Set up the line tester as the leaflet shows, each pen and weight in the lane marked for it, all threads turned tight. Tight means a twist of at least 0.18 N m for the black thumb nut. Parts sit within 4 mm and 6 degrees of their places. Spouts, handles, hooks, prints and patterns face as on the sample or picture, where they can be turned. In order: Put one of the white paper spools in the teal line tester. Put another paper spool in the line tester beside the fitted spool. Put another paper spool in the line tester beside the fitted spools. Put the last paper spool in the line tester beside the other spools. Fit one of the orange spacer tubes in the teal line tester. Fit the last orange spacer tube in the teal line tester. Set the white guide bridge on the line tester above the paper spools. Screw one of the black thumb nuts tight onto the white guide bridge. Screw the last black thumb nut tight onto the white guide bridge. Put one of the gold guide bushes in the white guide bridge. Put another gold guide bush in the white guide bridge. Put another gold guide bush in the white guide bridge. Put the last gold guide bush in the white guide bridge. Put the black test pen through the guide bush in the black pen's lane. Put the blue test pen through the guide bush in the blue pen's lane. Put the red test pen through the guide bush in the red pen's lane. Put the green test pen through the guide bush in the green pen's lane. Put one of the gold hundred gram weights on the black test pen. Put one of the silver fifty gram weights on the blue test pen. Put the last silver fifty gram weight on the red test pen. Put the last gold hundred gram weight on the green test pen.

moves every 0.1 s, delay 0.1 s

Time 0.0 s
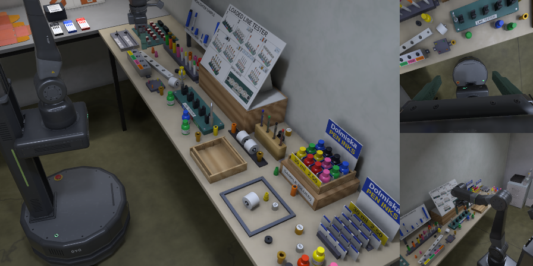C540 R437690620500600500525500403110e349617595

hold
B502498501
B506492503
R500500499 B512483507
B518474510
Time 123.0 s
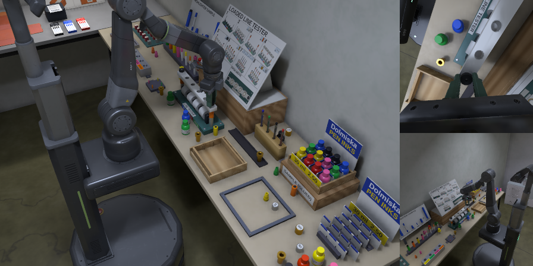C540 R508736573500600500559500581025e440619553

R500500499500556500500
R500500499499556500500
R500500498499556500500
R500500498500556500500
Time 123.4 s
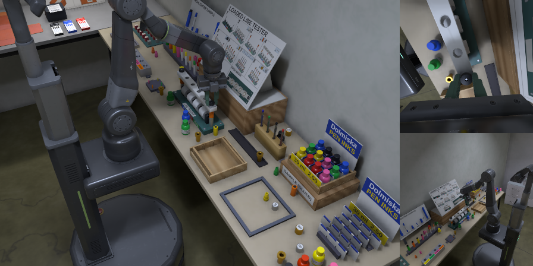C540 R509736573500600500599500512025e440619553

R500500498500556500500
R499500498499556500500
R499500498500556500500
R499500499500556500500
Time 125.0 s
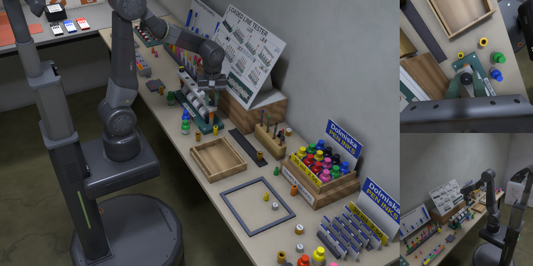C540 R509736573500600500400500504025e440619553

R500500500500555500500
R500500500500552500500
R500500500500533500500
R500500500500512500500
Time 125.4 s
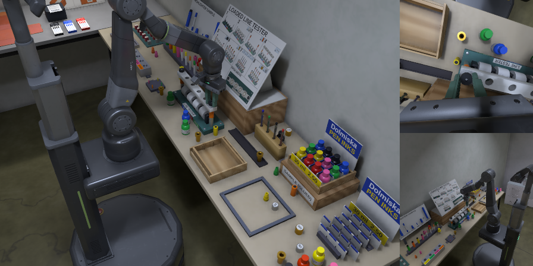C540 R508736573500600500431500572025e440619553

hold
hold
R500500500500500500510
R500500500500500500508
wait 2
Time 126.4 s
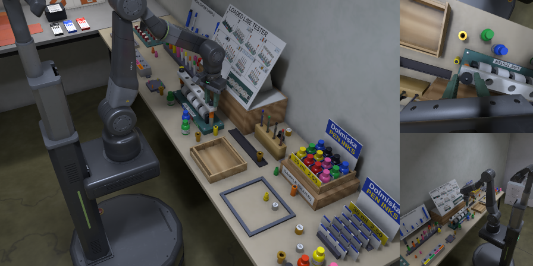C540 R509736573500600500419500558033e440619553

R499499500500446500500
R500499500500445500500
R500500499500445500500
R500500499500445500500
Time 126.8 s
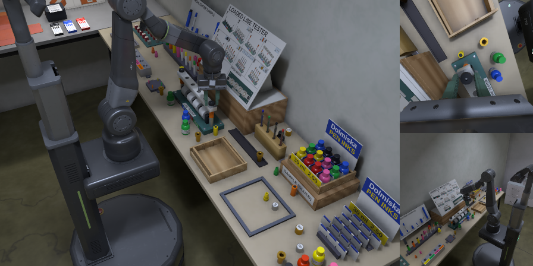C540 R509736573500600500402500482033e440619553

R499500500500446500500
R499500500500446501500
R499499500500445501500
R500499500500445500500
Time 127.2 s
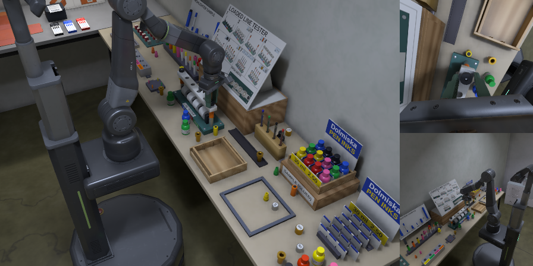C540 R509736573500600500437500422033e440619553

R500499500500445500500
R499500499500445500500
R499500499500446500500
R499500500500446500500
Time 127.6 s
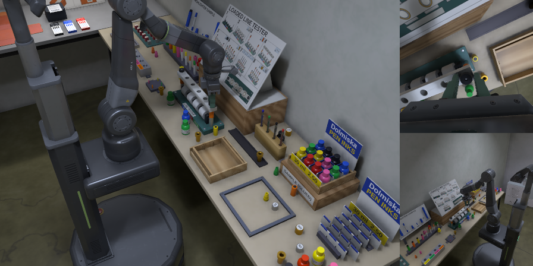C540 R509736573500600500523500403033e440619553

R500500500500445500500
R500500500500445500500
R500499500500445500500
R499499500500446500500
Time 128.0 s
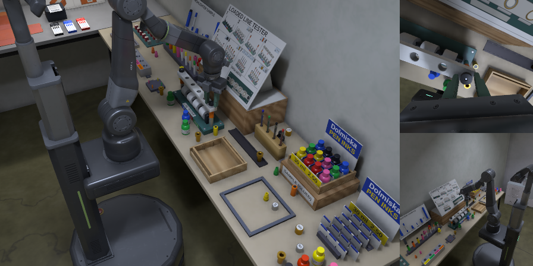C540 R509736573500600500586500450033e440619553

R499500500500446500500
R499500500500445500500
R500500499500445500500
R500499499500445500500
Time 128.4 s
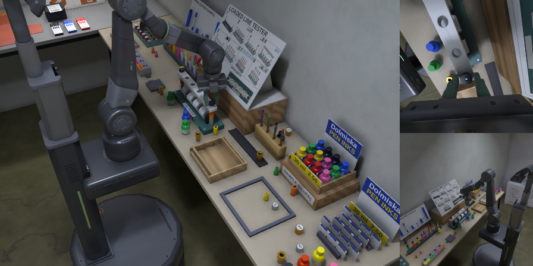C540 R509736573500600500596500528033e440619553

R500499500500449500500
R499499500500468500500
R499500500
R499500500500498500500
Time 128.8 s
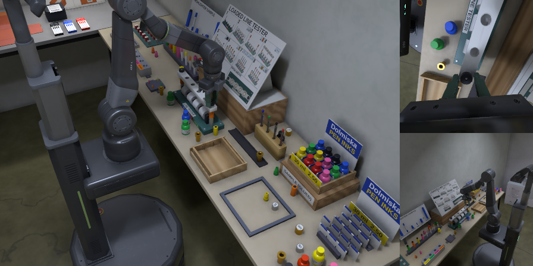C540 R509736573500600500565500576033e440619553

hold
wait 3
R500500499
hold
hold
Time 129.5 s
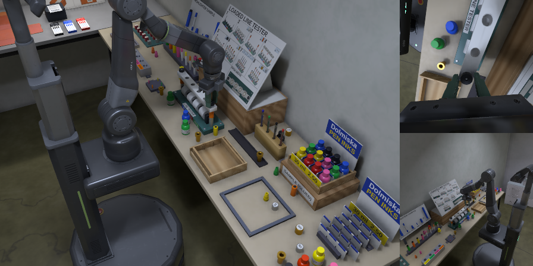C540 R509736573500600500564500577033e440619553

hold
R499500499500500500484
hold
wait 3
R499499499
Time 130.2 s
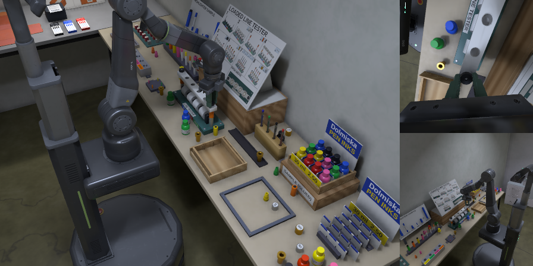C540 R509736573500600500564500577025e440619553

R499499499500512500500
R499499499500534500500
R499499499500549500500
R499499499500554500500
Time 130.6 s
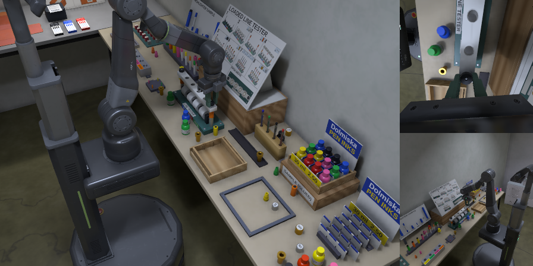C540 R509736573500600500580500561025e440619553

R499499499500555500500
R499499499500555500500
R500499500500555500500
R500499500500555500500
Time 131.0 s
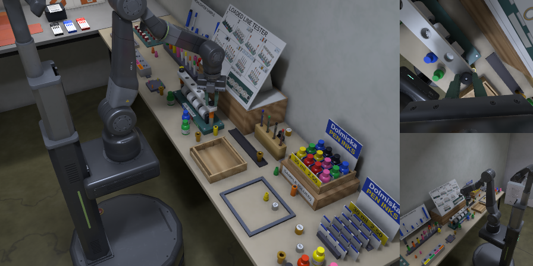C540 R509736573500600500597500474025e440619553

R500499499500554500500
R500499499500554500500
R500499499500555500500
R500499499500555500500
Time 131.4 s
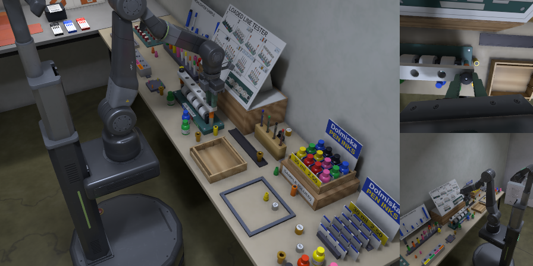C540 R508736573500600500548500412025e440619553

R500499499500555500500
R500499499500555500500
R500499499500555500500
R500499499500554500500
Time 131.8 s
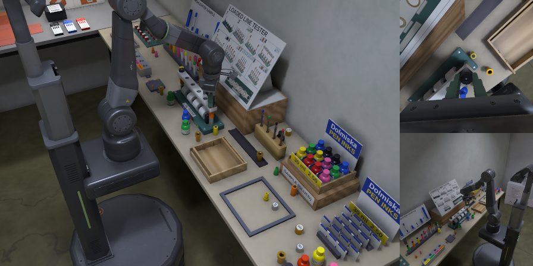C540 R508736573500600500469500405025e440619553

R500499498500554500500
R500499498500555500500
R500499498500555500500
R500499498500555500500
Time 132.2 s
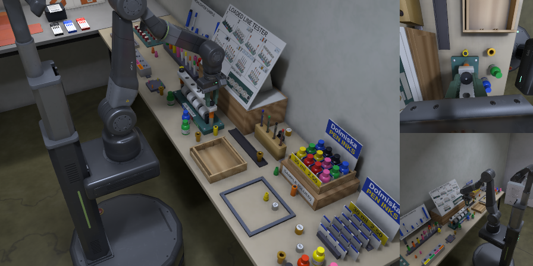C540 R509736573500600500410500457025e440619553

R500499498500555500500
R500499498500555500500
R500499498500555500500
R499499498500554500500
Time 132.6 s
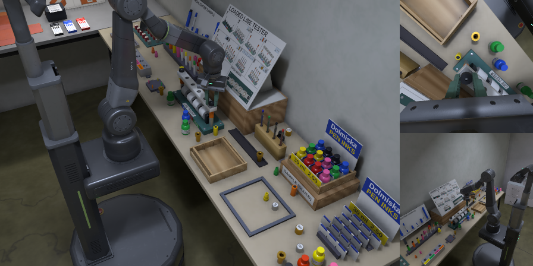C540 R509736573500600500407500536025e440619553

R499499498500542500500
R499499498500521500500
R499499498500506500500
hold
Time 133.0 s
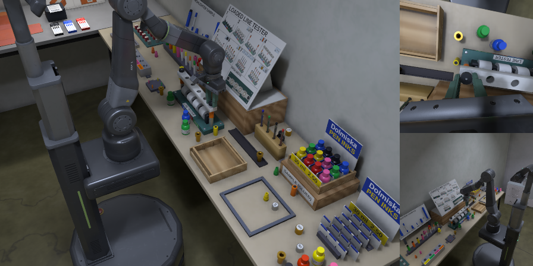C540 R509736573500600500434500575025e440619553

hold
R499499499500500500500
hold
hold
hold
R499499499500500500500
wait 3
R499499499500499500510
R499499500500499500508
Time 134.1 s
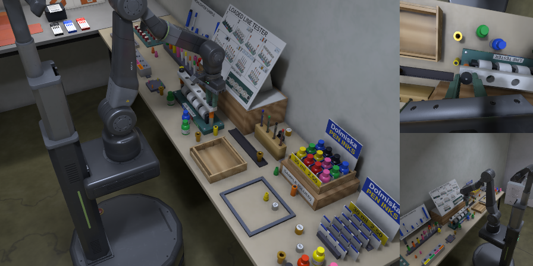C540 R509736573500600500435500576025e440619553

hold
hold
R500500499500494500500
R500500499500474500500
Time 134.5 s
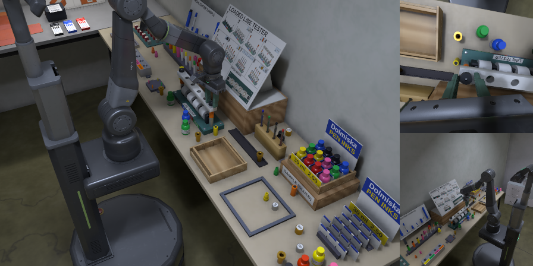C540 R509736573500600500435500576033e440619553

R499500499500455500500
R499500499500447500500
R499499499500446500500
R499499499500446500500
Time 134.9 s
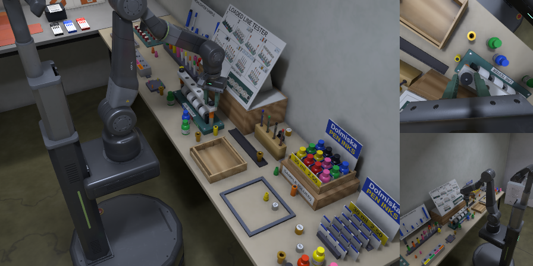C540 R509736573500600500405500530033e440619553

R499500500500445500500
R500500500500445500500
R500500500500445500500
R500499500500446500500
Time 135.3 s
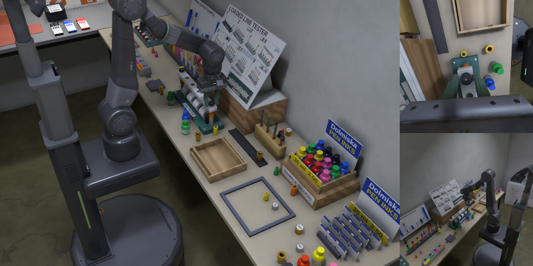C540 R509736573500600500408500461033e440619553

R499499500500446500500
R499500500500445500500
R499500499500445500500
R500500499500445500500
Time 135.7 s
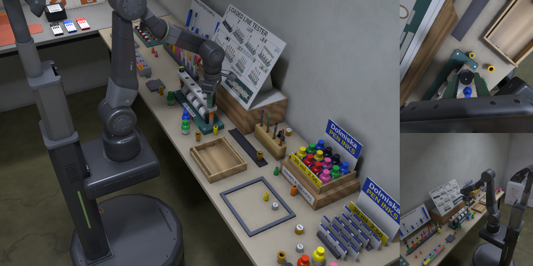C540 R509736573500600500475500403033e440619553

R500499500500446500500
R499499500500446500500
R499500500500445500500
R499500500500445500500
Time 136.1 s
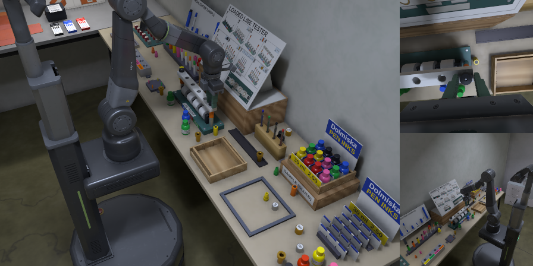C540 R509736573500600500543500410033e440619553

R500500500500445500500
R500499499500445500500
R500499499500446500500
R500499500500446500500
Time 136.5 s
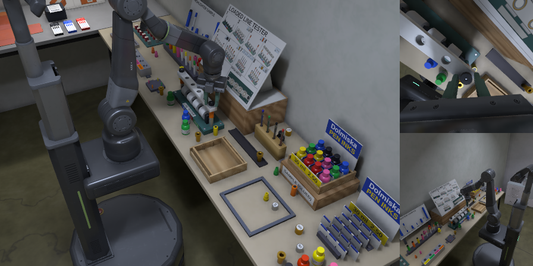C540 R509736573500600500598500480033e440619553

R499500500500445499500
R499500500500445499500
R499500500500451500500
R500500500500470500500
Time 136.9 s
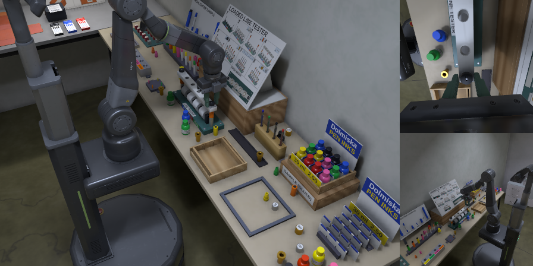C540 R509736573500600500582500557033e440619553

hold
hold
R499499499500500500484
hold
hold
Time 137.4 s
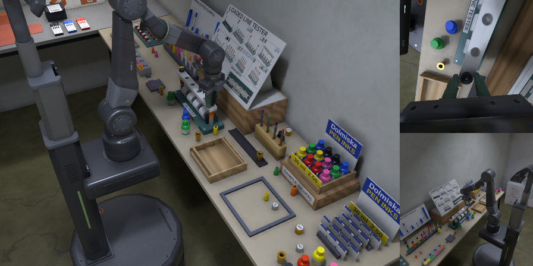C540 R509736573500600500564500577033e440619553

hold
hold
hold
hold
R499500500500514500500
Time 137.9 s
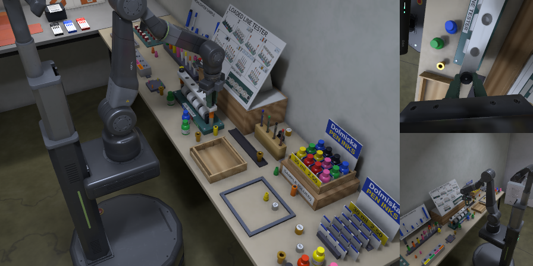C540 R509736573500600500564500577024e440619553

R499500500500536500504
R499500500500550500500
R499500500500554500500
R499500500500555500500
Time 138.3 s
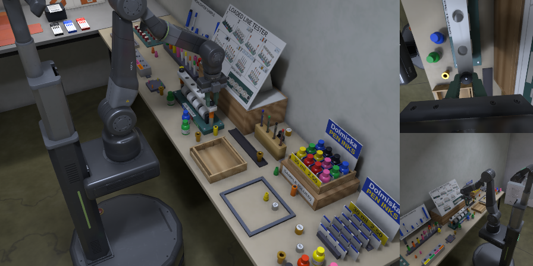C540 R509736573500600500595500532024e440619553

R499500500500555500500
R500500500500555500500
R500500500500555500500
R500500500500554500500
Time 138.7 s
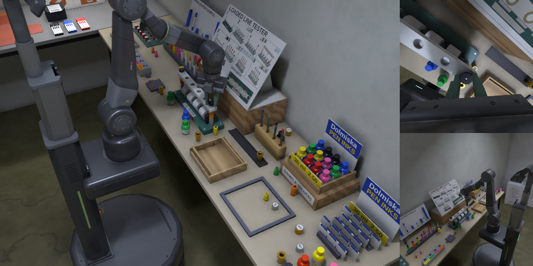C540 R508736573500600500588500453024e440619553

R500500500500554500500
R500500500500555500500
R501500499500555500500
R501500499500555500500
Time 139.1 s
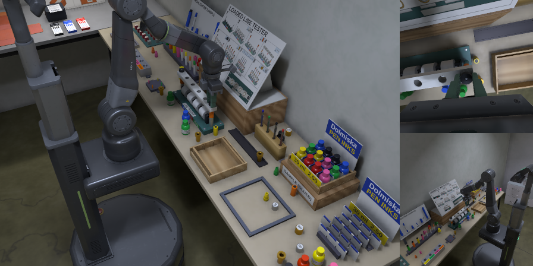C540 R508736573500600500527500404024e440619553

R501500499500555500500
R501500499499555500500
R501500499499554500500
R501500498499554500500
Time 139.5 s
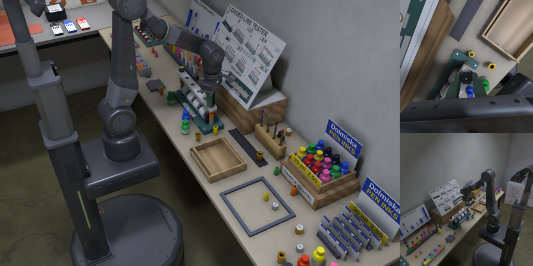C540 R508737573500600500449500414024e440619553

R500500498499555500500
R500500498499555500500
R500500498500555500500
R500500498500554500500
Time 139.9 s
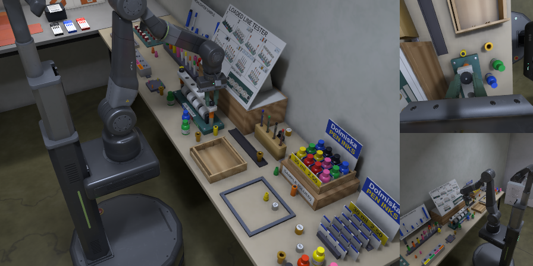C540 R509737574500600500403500478024e440619553

R500500498500554501500
R499500498500555501500
R499500498500555501500
R499500498500541501500
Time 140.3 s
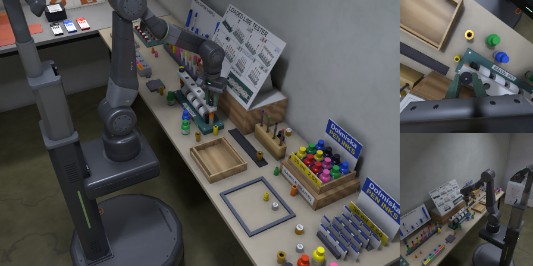C540 R509737573500600500417500555024e440619553

R499500498500519501500
hold
hold
R500500499500500500500
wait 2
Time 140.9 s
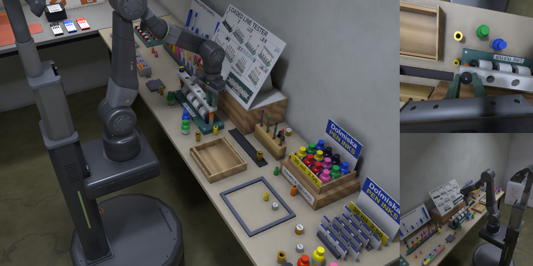C540 R509737573500600500435500576024e440619553

hold
R500500500500500500500
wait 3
R500500499500500500510
R500500499500500500509
hold
hold
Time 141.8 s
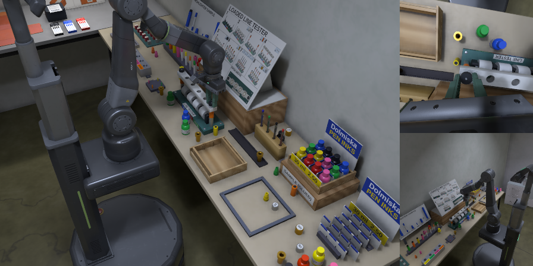C540 R509737573500600500435500576024e440619553

R499500500500499500500
R499499500500483500500
R498499499500461500500
R499500498500448500500
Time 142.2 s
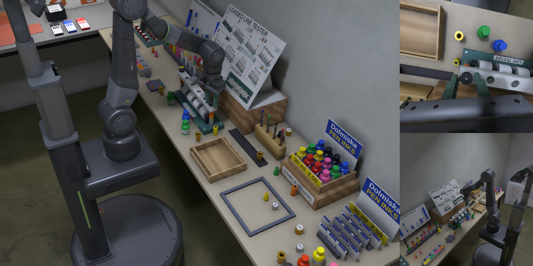C540 R509737573500600500433500574034e440619553

R499500499500446500500
R499500500500446500500
R499499500500445500500
R500499499500445500500
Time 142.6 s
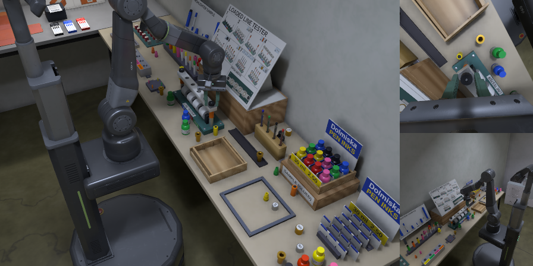C540 R509737573500600500400500499033e440619553

R500500499500446500500
R499500500500446501500
R499500500500446501500
R500499500500445500500
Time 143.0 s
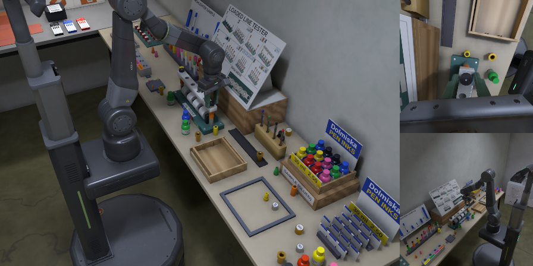C540 R509737573500600500432500427033e440619553

R500499500500445500500
R499500500500446500500
R499500500500446500500
R500500500500445500500
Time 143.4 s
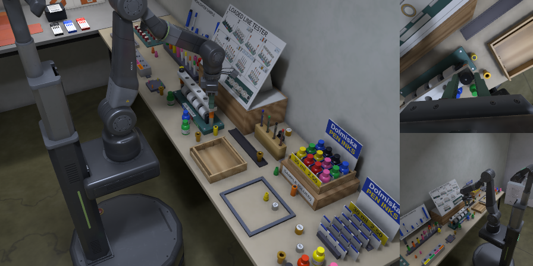C540 R509737573500600500506500400033e440619553

R500499500500445500500
R500499499500446500500
R499499499500446500500
R499500500500446500500
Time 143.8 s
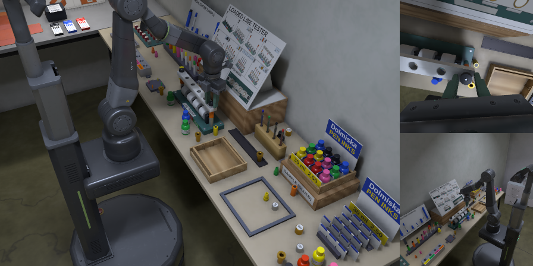C540 R509737573500600500576500435033e440619553

R499500500500445500500
R499500500500445500500
R500500500500446500500
R500500500500446500500
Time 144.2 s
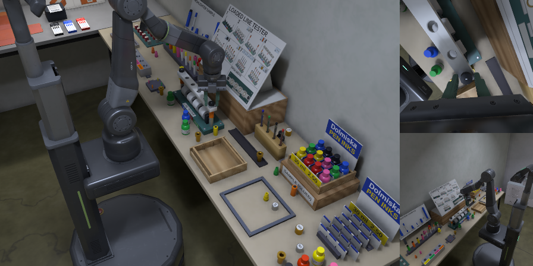C540 R509737573500600500599500511033e440619553

R500499499500446500500
R499499499500461500500
R499500500500483500500
hold
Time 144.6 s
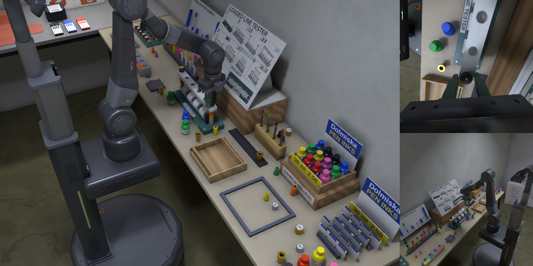C540 R509737573500600500568500574033e440619553

hold
R500499500500501500484
hold
hold
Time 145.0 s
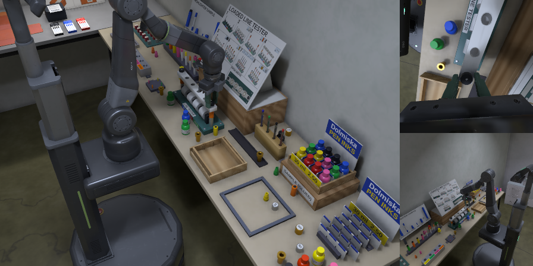C540 R509737573500600500566500576033e440619553

R499500499
hold
R499500499500516500500
R499500499500538500500
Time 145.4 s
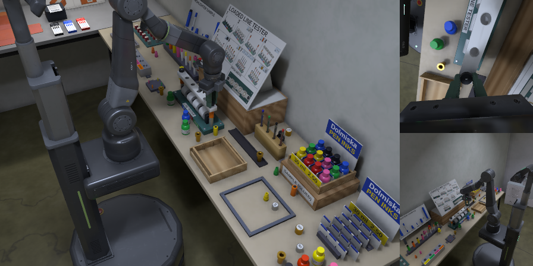C540 R509737573500600500566500575024e440619553

R499500499500551500504
R499500499500554500500
R499500500500554500500
R499500500500554500500
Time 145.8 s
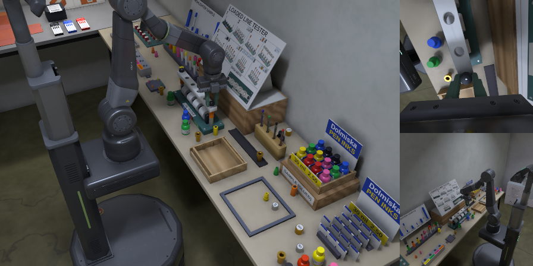C540 R509737573500600500598500519024e440619553

R500500500500555500500
R500500500500555500500
R500500499500555500500
R500500499500555500500
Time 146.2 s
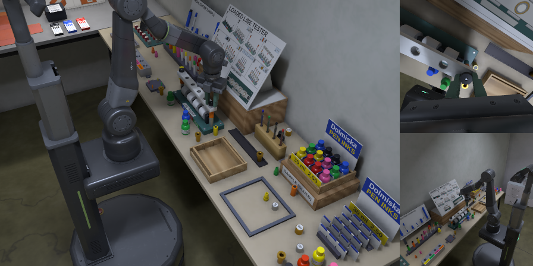C540 R509737573500600500581500442025e440619553

R500500499500554500500
R500500499500554500500
R500500499500555500500
R500500499500555500500
